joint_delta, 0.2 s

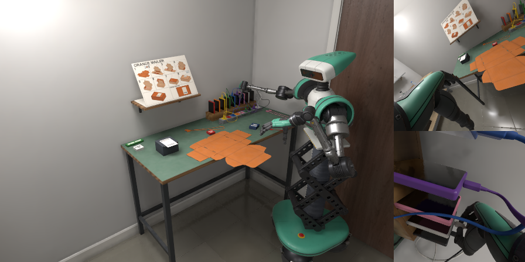R joints 43 63 -14 51 -11 -71 5, 372 -848 1025, -64 -63 -43, 69 -73 5, 0, tips 16 37 105, 18 58 107, 7 45 62, -10 43 56, -22 42 51. L joints 7 48 45 132 85 -96 -6, 369 343 1128, 24 -13 -96, -84 46 -27, 96, tips 15 12 123, 21 -106 124, 4 -106 125, -13 -107 122, -28 -104 102. Torso joints 273. Base. Camera 659 1635 1763, 7 -91 -42, -100 -6 -4

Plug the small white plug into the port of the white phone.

R503491494482496511505500t506524483i506477483m500500500r500499500l500500500 L503504495501499502505500 B500500500
